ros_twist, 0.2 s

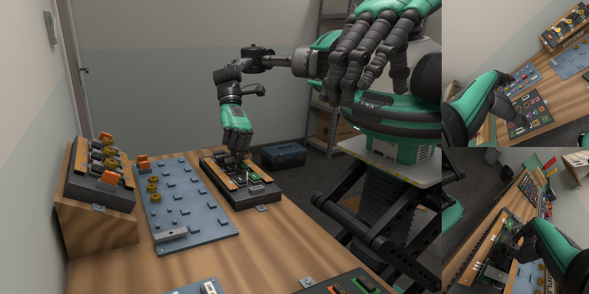R 429 -126 75, 17 1 -98, 1 100 1, 5, tips 15 32 124, 16 59 125, 7 44 63, -10 42 56, -22 42 51. L 431 242 319, 0 0 -100, -100 0 0, 96, tips 15 12 123, 21 -106 124, 4 -106 125, -13 -107 122, -28 -104 102. Base. Camera 736 500 387, -36 -85 -38, -92 39 0

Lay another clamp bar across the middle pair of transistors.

right_twist: {linear: {x: 0.004, y: 0.004, z: -0.014}, angular: {x: 0.00, y: 0.00, z: -0.02}}
right_gripper: {position: 0.000}
right_thumb: {thumb_x: 0.000, thumb_y: 0.000, thumb_z: 0.000}
right_index: {index_x: 0.000, index_y: 0.000, index_z: 0.000}
right_middle: {middle_x: 0.000, middle_y: 0.000, middle_z: 0.000}
right_ring: {ring_x: 0.000, ring_y: 0.000, ring_z: 0.000}
right_little: {little_x: 0.000, little_y: 0.000, little_z: 0.000}
left_twist: {linear: {x: 0.000, y: 0.000, z: 0.000}, angular: {x: 0.00, y: 0.00, z: 0.00}}
left_gripper: {position: 0.096}
left_thumb: {thumb_x: 0.000, thumb_y: 0.000, thumb_z: 0.000}
left_index: {index_x: 0.000, index_y: 0.000, index_z: 0.000}
left_middle: {middle_x: 0.000, middle_y: 0.000, middle_z: 0.000}
left_ring: {ring_x: 0.000, ring_y: 0.000, ring_z: 0.000}
left_little: {little_x: 0.000, little_y: 0.000, little_z: 0.000}
cmd_vel: {linear: {x: 0.000, y: 0.000}, angular: {z: 0.00}}
